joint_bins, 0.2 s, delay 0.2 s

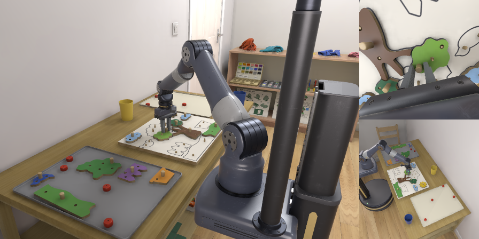R joints 36 58 63 0 59 -15, 518 -330 865, -1 0 -100, 35 94 0, 25. Torso joints 514. Base. Camera -74 774 1449, 39 -83 -39, -90 -43 1

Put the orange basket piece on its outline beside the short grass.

128 125 129 128 130 128 59 128 128 128 128
